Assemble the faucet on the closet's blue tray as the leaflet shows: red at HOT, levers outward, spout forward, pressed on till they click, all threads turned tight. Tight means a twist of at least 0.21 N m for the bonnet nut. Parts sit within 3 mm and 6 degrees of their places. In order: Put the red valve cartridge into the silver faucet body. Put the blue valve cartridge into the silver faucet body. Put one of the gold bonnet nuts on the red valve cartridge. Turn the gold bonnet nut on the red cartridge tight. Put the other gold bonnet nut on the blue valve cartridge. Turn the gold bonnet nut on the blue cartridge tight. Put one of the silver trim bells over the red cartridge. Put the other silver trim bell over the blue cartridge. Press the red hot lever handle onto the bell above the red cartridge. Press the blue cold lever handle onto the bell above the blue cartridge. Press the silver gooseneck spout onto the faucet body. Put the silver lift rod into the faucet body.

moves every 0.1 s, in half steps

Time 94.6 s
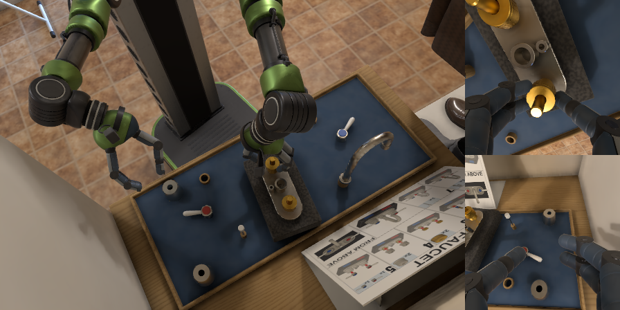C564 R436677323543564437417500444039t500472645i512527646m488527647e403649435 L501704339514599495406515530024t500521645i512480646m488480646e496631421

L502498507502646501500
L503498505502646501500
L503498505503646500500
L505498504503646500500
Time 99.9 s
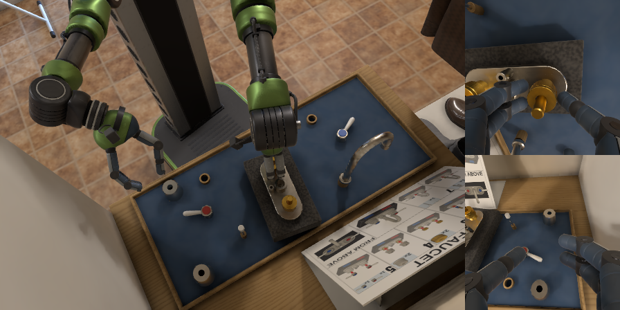C564 R436677323543564437417500444039t500472645i512527646m488527647e403649435 L501704339504599486474515596034t500526646i512475646m488476647e494623413

L498498503502354501500
L498498503500354503500
L498498503499354502500
L498498503499354502500
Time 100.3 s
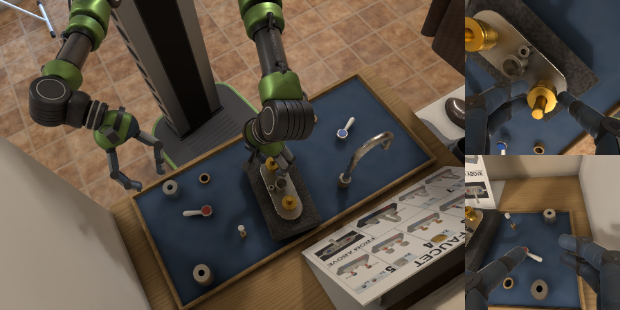C564 R436677323543565437417500444039t500472645i512527646m488527647e403649435 L501704339512599492418515555034t500526646i512475646m488476647e496627417

L499498502499354502500
L499498502499354502500
L500498500499360502500
L500498500499368502500
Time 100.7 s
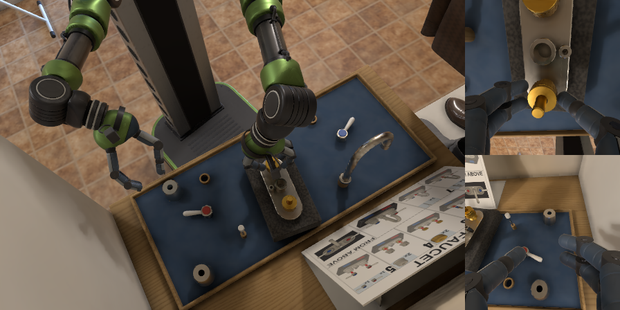C564 R436677323543564437417500444039t500472645i512527646m488527647e403649435 L501704339514599505406515469034t500526646i512475646m488476647e496633425

L500498500499396502500
L497498500499436502500
L498498503497470500500
hold
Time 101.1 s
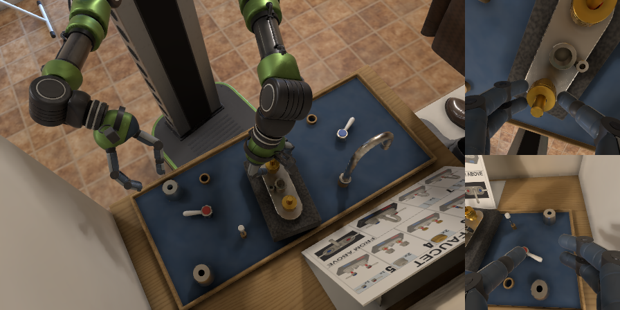C564 R436677323543564437417500444039t500472645i512527646m488527647e403649435 L501704338511599509423514437034t500526646i512475646m488476647e495636429

hold
L500498503
Lt500496500i500504500m500504500
Lt500495500i500505500m500505500
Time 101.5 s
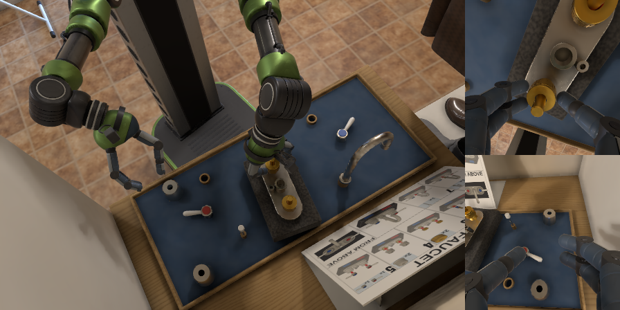C564 R436677323543564437417500444039t500472645i512527646m488527647e403649435 L501704338511599509424514437030t500524646i512477646m488477647e495637430

Lt500495500
L500500503t500500499i500501500m500505500
Lt500497499i500502499m500502499
Lt500493498i500505499m500504499
Lt500489497i500507498m500506498
Lt500492498i500505499m500505499
Li500505498m500505498
Li500506498m500506498
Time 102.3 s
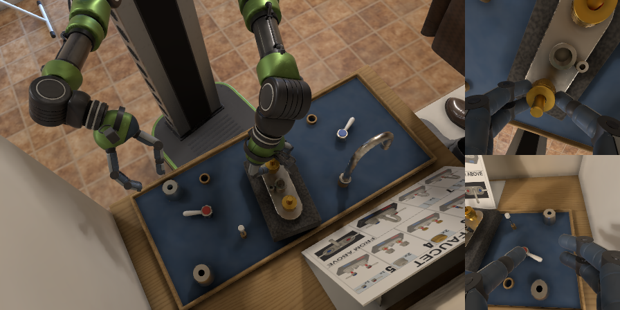C564 R436677323543564437417500444039t500472645i512527646m488527647e403649435 L501704338511599509424514437025t500522645i512479646m488480646e495637430

L500498503500506500500
L499498504500536500500t500492498
L501498506500572500500
L501498506500608500500
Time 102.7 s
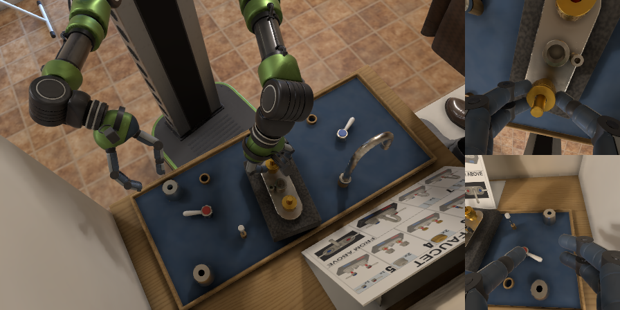C564 R436677323543564437417500444039t500472645i512527646m488527647e403649435 L501704338513599506411514456025t500522645i512479646m488480646e495636428

L499498507500630500500t500490497i500507498m500507498
L499498507502640501500t500489496i500507498
L501498506502644501500
L502498507502646501500m500507498
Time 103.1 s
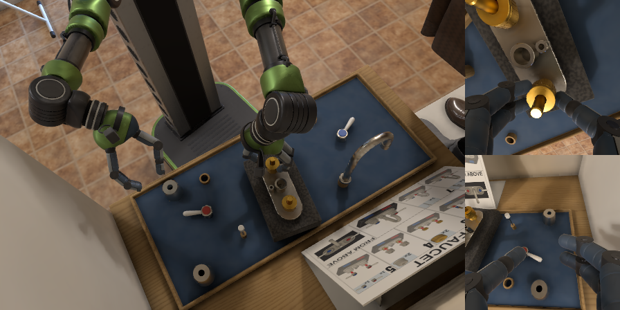C564 R436677323543564437417500444039t500472645i512527646m488527647e403649435 L501704339514599495406515530025t500522645i512480646m488480646e496630421

L502498507502646501500t500490497
L503498505502646501500
L503498505503646500500
L503498505503646500500
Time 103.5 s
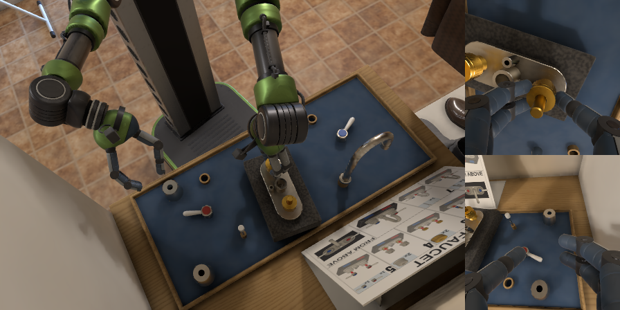C564 R436677323543564437417500444039t500472645i512527646m488527647e403649435 L501704339506599486458515589025t500522645i512480646m488480646e495624414

L505498504501646498500
L505498504501648498500
L503498502501648498500
L504498501501648498500
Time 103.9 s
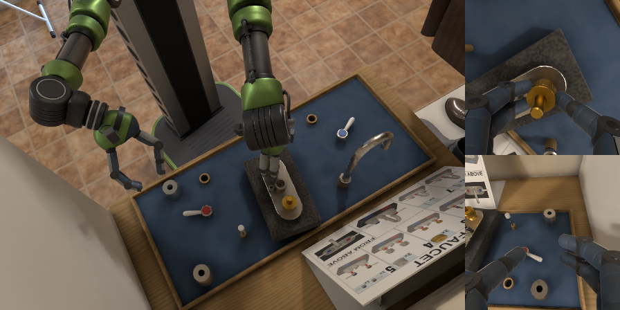C564 R436677323543565437417500444039t500472645i512527646m488527647e403649435 L502704339494599486536515592025t500522645i512480646m488480646e492624414

L503498500500646497500
L503498500500646497500
L503498500500648497500
L501498498500648497500
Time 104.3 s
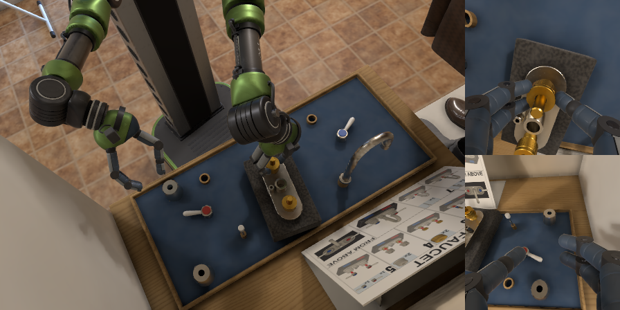C564 R436677323543565437417500444039t500472645i512527646m488527647e403649435 L502704339486599495592515537025t500522645i512480646m488480646e490629419

L500498500498648496500
L500498500497648498500
L498498499497648498500
L497498500497648500500
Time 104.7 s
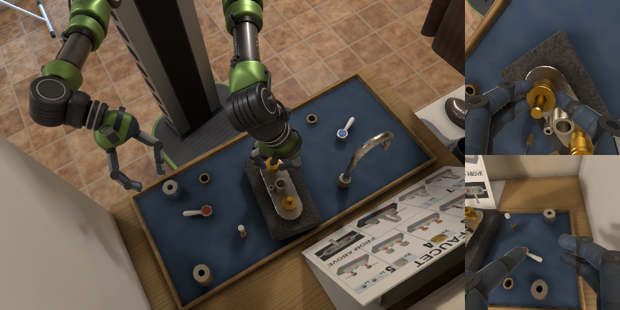C564 R436677323543565437417500444039t500472645i512527646m488527647e403649435 L502704338487599507589515458025t500522645i512480646m488480646e489635427

L497498500497646500500
L497498500497638500500
L497498500496622499500
L499498502496584499500
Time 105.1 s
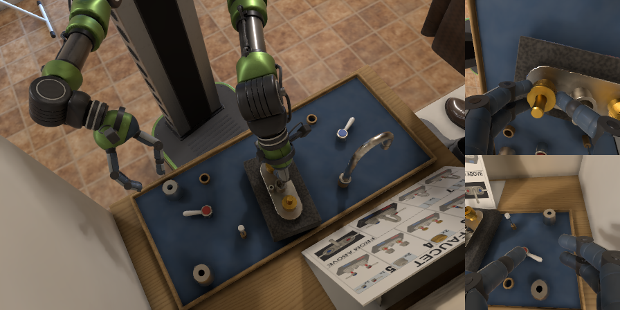C564 R436677323543565437417500444039t500472645i512527646m488527647e403649435 L502704338495599514537515408025t500522645i512480646m488481646e490639432

L499498502494546501500
hold
L500498503499506502500
hold
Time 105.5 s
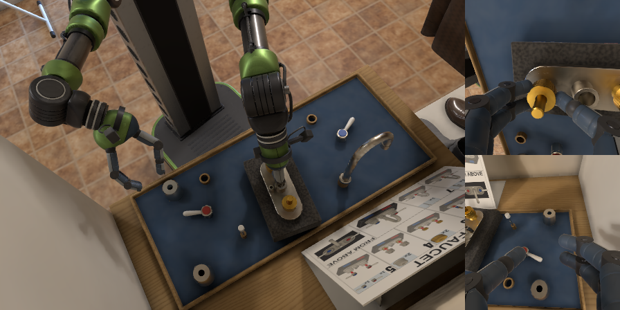C564 R436677323543564437417500444039t500472645i512527646m488527647e403649435 L502704338497599513525514404025t500522645i512480646m488481646e491640434

hold
hold
Lt500495499i500503499m500504499
Lt500501500i500501500m500501500
Lt500502500i500499500m500499500
Lt500503500i500497500m500497500
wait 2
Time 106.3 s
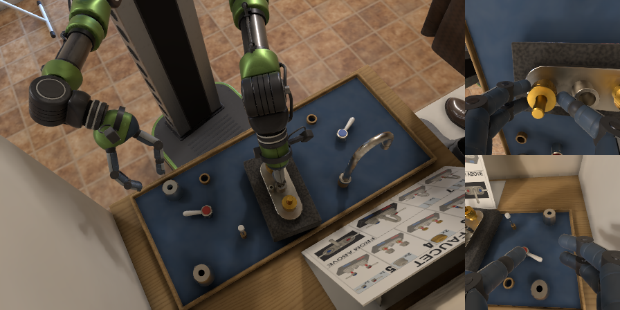C564 R436677323543565437417500444039t500472645i512527646m488527647e403649435 L502704338497599514525514404031t500526645i512477646m488477646e491639434

Li500498500m500498500
Lm500498500
L500498503500480500500
L500498503500444500500
L502498504500406500500
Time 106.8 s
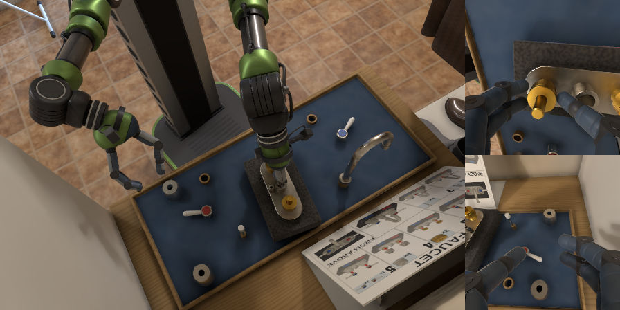C564 R436677323543564437417500444039t500472645i512527646m488527647e403649435 L502704339495599514535515407033t500526645i512476646m488476647e491639433

L502498504498376499500
L503500505498360499500
L502500504498352499500
L503498502500350497500
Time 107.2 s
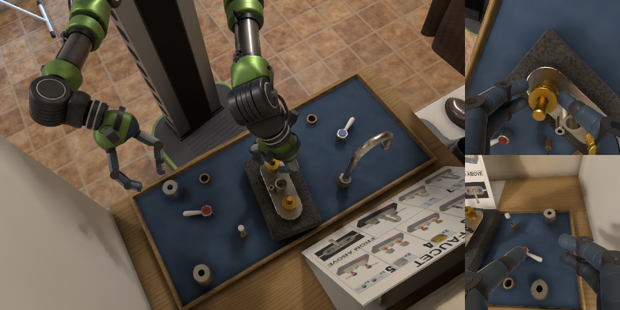C564 R436677323543564437417500444039t500472645i512527646m488527647e403649435 L502704339488599508582515445033t500526645i512476646m488476647e489637429

L502498504500348497500
L502496504500348497500
L501496506501348498500
L501496506501350498500
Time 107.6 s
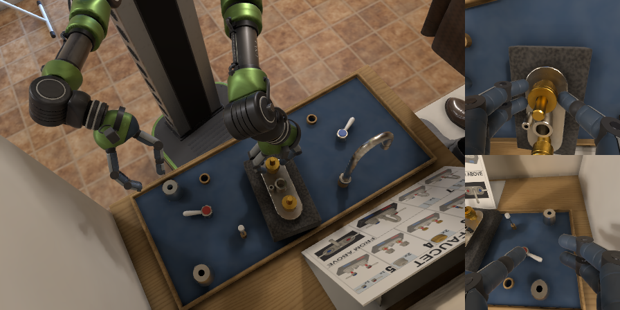C564 R436677323543564437417500444039t500472645i512527646m488527647e403649435 L502704339486599494593515535033t500526645i512476646m488476647e489631421

L501496506503350500500i500499500
L501498506503350500500
L501496506503348500500
L498498506501348498500
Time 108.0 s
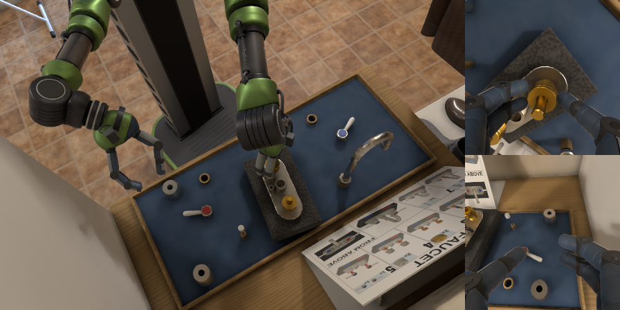C564 R436677323543564437417500444039t500472645i512527646m488527647e403649435 L501704339495599486535515592034t500526645i512475646m488476647e492624414

L498496506500348500500
L498496506500350500500
L498498503500350503500
L498498503500350503500
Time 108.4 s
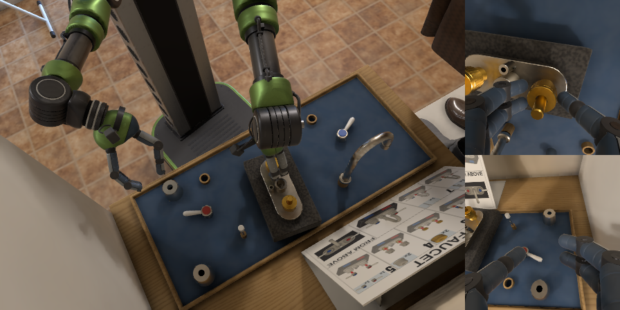C564 R436677323543564437417500444039t500472645i512527646m488527647e403649435 L501704339508599487455515588034t500526645i512475646m488476647e495624414

L498498503500348503500
L498498503500348503500
L499498502499348502500
L499498502499348502500
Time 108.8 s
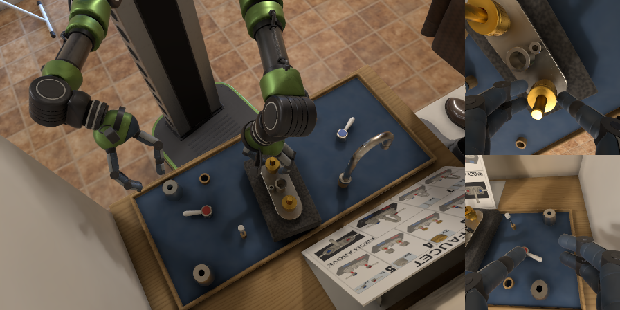C564 R436677323543565437417500444039t500472645i512527646m488527647e403649435 L501704339514599495407515534034t500526645i512475646m488476647e496630420

L500498500499348502500
L500498500499348502500
L500498500499350502500
L500498500497354500500
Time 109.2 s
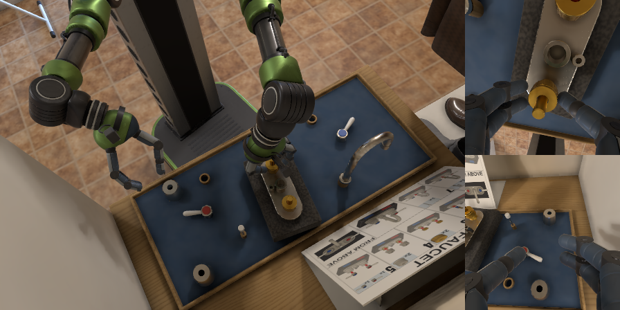C564 R436677323543564437417500444039t500472645i512527646m488527647e403649435 L502704339512599509419515444034t500526645i512475646m488476647e495636428

L500498500497364500500
L500498500496392499500
L500498500497434500500
hold
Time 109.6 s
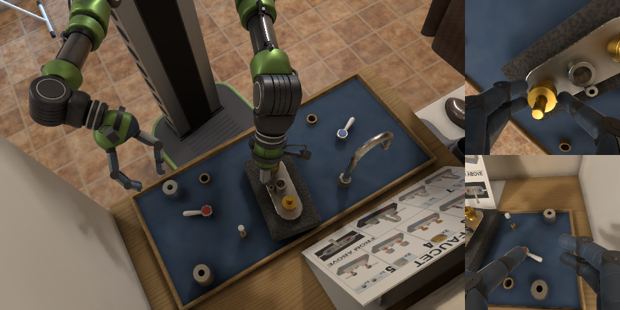C564 R436677323543564437417500444039t500472645i512527646m488527647e403649435 L502704338504599514469514406034t500526645i512475646m488476647e493639433

L499500502
hold
hold
L499498504498500499500t500496500i500503500m500504500
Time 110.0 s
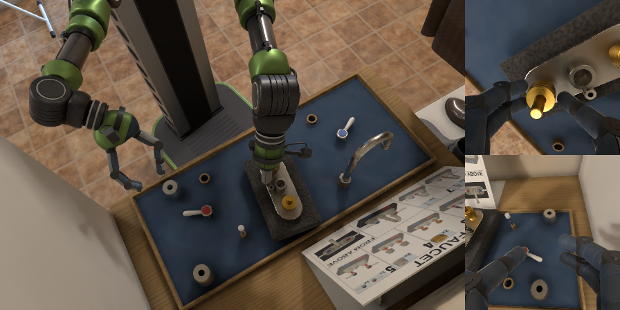C564 R436677323543565437417500444039t500472645i512527646m488527647e403649435 L501704338504599514473514405034t500526645i512475646m488476647e493639433

Lt500495500i500504500m500505500
Li500504500m500505500
L500498503500500500500t500501500i500504500m500505500
Lt500501500i500504500m500500499
Lt500499500i500499500m500501500
Lt500490497i500504499m500506498
Lt500482493i500510496m500512496
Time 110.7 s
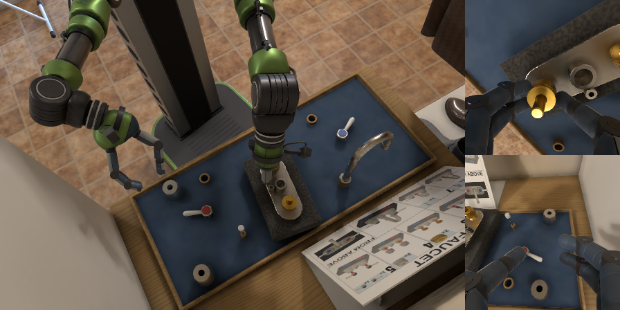C564 R436677323543565437417500444039t500472645i512527646m488527647e403649435 L501704338504599513473514405026t500522645i512479646m488480647e493639433

Lt500484494i500511496m500512496
Lm500512496
L500498503500506500500
L499498504500536500500
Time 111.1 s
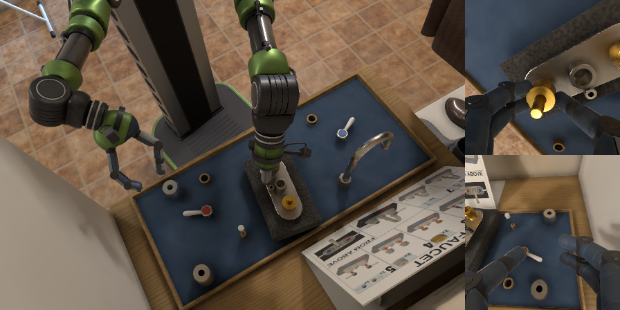C564 R436677323543564437417500444039t500472645i512527646m488527647e403649435 L501704338504599514472514405024t500521645i512480646m488480646e493639433

L499498504500572500500
L498498506500608500500
L498498506500630500500t500484494i500512496m500513495
L498498506500640503500t500482493i500513496m500515495
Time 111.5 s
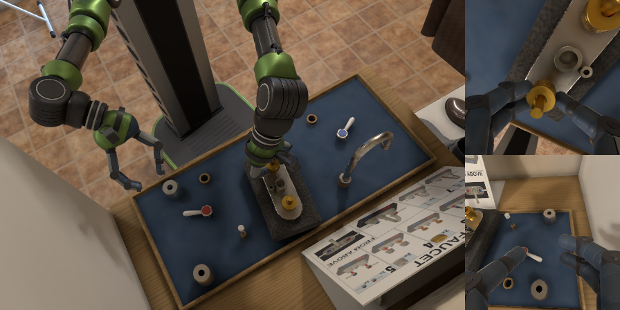C564 R436677323543565437417500444039t500472645i512527646m488527647e403649435 L501704338512599510425515436024t500521645i512480646m488481646e494637430

L499498507500646503500t500480492i500515495m500516494
L499498507500646503500
L499498507500648503500
L499498507502648501500
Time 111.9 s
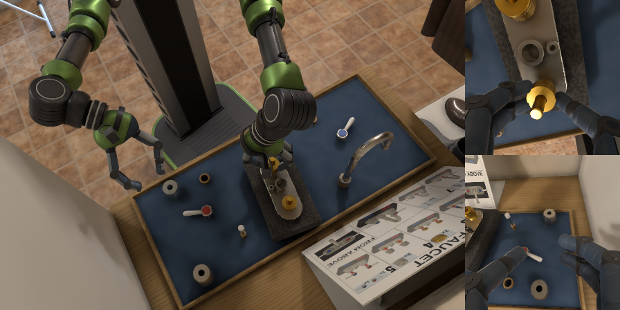C564 R436677323543564437417500444039t500472645i512527646m488527647e403649435 L501704339515599498402515511023t500521644i512481646m488481646e496632423

L502498507502648501500
L502498507502646501500
L503498505503646502500
L503498505503646500500
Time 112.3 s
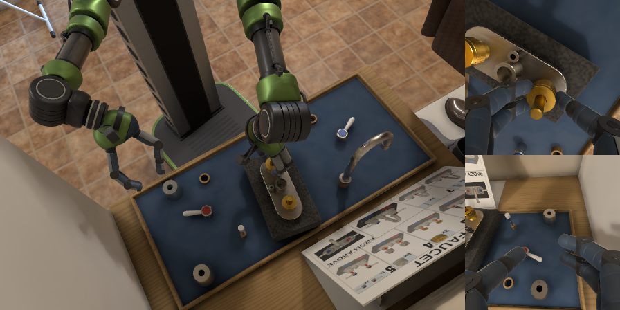C564 R436677323543564437417500444039t500472645i512527646m488527647e403649435 L501705339509599488440515579023t500521644i512481646m488481646e496626416

L503498505503648500500
L505498504501648498500
L505498504503648500500
L503498502501646498500
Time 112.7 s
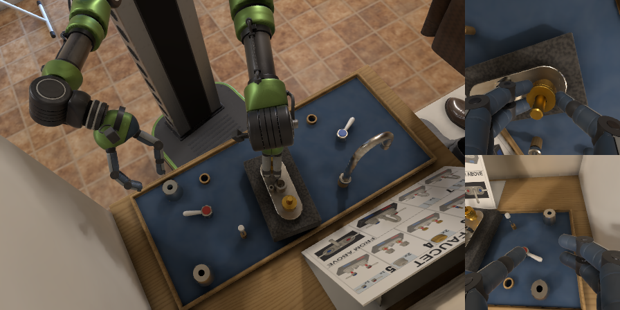C564 R436677323543564437417500444039t500472645i512527646m488527647e403649435 L502705339497599485517515597023t500521644i512481646m488481646e493623413

L503498502501646498500
L504498501500648497500
L503498500500648497500
L503498500500648497500
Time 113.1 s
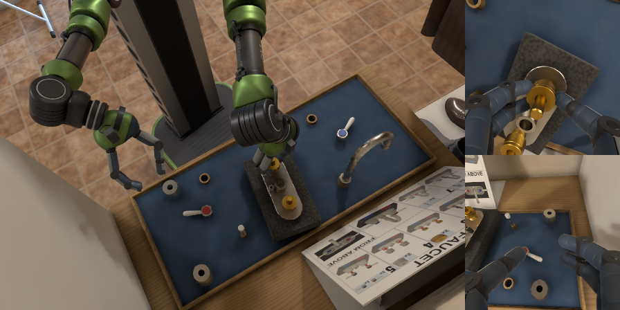C564 R436677323543565437417500444039t500472645i512527646m488527647e403649435 L502705339487599492582515555024t500521644i512480646m488481646e490628417

L500498500500648497500
L500498500500648497500
L498500503500648497500i500517493m500514495
L498500506497640498500
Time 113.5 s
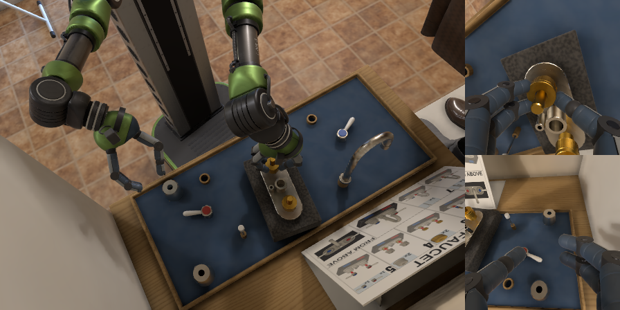C564 R436678322543565437417500444039t500472645i512527646m488527647e403649435 L502704337485599504596515478021t500520644i512478646m488487645e489634424

L498500509500626497500t500481493i500519493m500509497
L503500512498588499500m500505498
L506502515500550497500t500482493i500517494m500506497
hold
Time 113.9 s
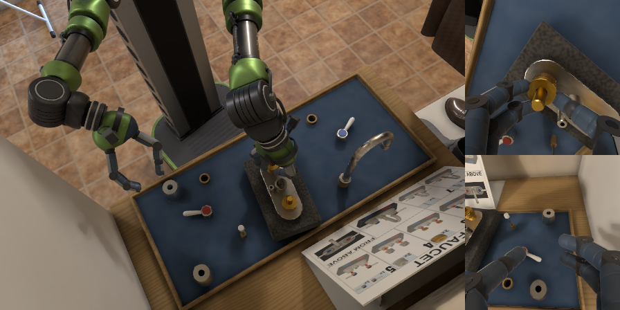C564 R436677323543565437417500444039t500472645i512527646m488527647e403649435 L501704337489599509577514437018t500519644i512477646m488490643e489637429

hold
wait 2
Lt500491497i500510498m500503499
Lt500501500i500501500m500501500
Lt500502500i500499500m500499500
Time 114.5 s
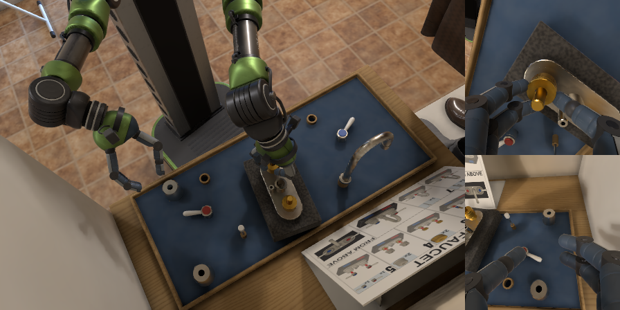C564 R436677323543565437417500444039t500472645i512527646m488527647e403649435 L501704337489599508576513436021t500521644i512476647m488490644e489637430

Lt500503500i500498500m500497500
L509502515t500503500i500497499m500495500
Lt500505500i500496499m500488501
Lt500505501i500498500m500483503
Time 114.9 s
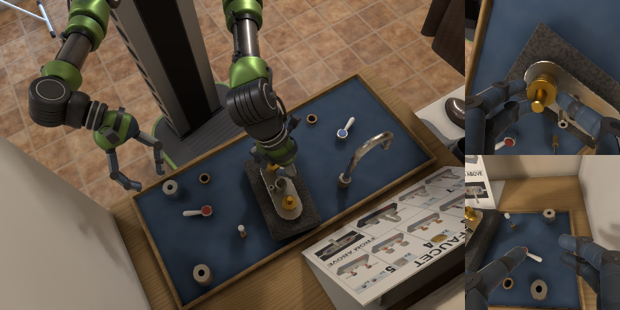C564 R436677323543565437417500444039t500472645i512527646m488527647e403649435 L501704337490599509575514436027t500524644i512473646m488487643e489637430

Lt500503501m500481504
Lm500486503
Li500501500m500496501
L498492499t500501500m500503500
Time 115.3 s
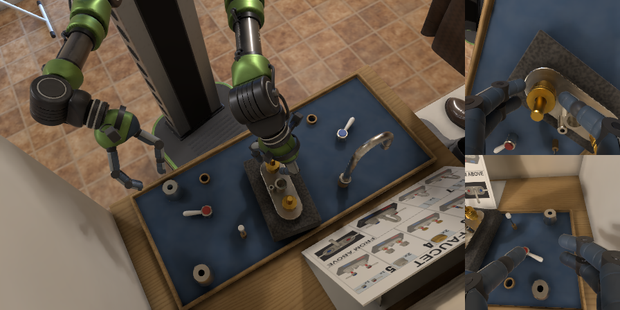C564 R437677323543564437417500444039t500472645i512527646m488527647e403649435 L502704339490599509575514436040t500527645i512473647m488469647e489638431

L500482500
L502466501
L503452502
L504440501499500502500
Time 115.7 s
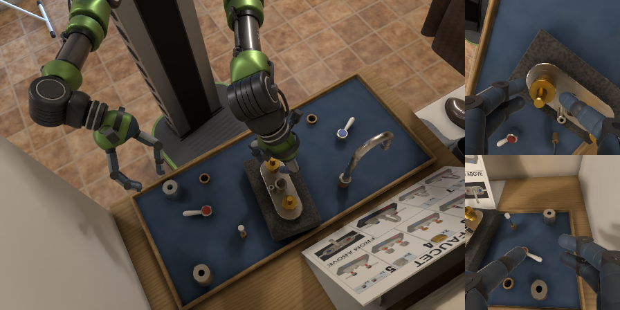C564 R436677323543564437417500444039t500472645i512527646m488527647e403649434 L502699338490599509575514436039t500528645i512473647m488472647e489638431

L504436501
L502444501
hold
hold
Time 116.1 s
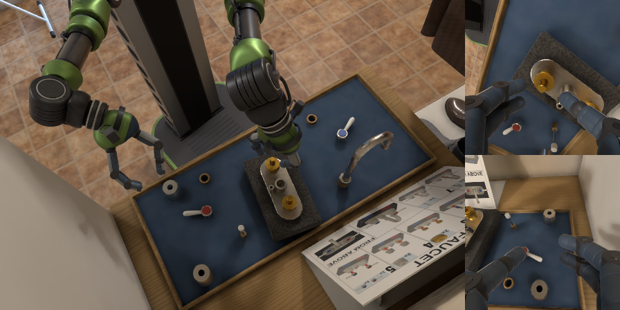C564 R436677323543564437417500444039t500472645i512527646m488527647e403649435 L502691338489599509575514436039t500528645i512473647m488472647e490638431

L500494503
hold
hold
R497524513502496501500t500495500i500505500m500504500 L505490504487504490500
R495552526505492504500t500492500i500508500m500508500 L509484507475510480500
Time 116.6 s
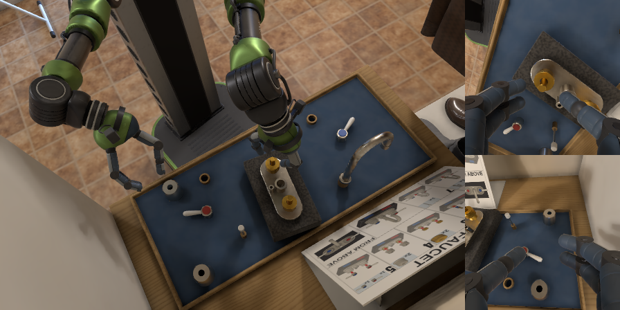C564 R436678323543565437417500444040t500471645i512528646m488528647e403649435 L503691338490599508575512435039t500528645i512473647m488472647e489638431

R490584538509484507500m500507500 L517478511460520463500
R490604545513480510500 L527474514450528450500
R488618547513478510500 L533472516449534439500
R490622545513478510500 L539472518454540433500
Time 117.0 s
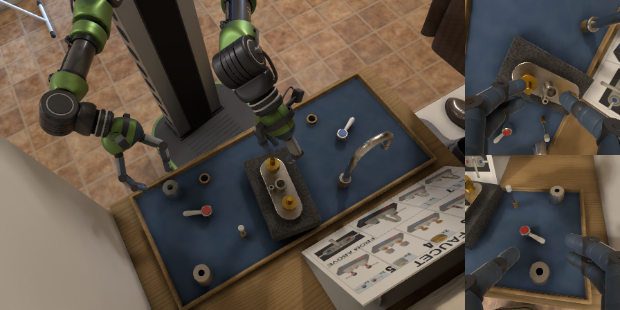C564 R435694329546570445423500436054t500464645i512535646m488534647e404649435 L507687339514598484565479427039t500528645i512473647m488473647e487646447

R492606537509482507500 L542476521461544426500
R493584528507488508500 L543480523467548426500
R495552519 L549482531470552428500
R499526512 L556482542468558437500
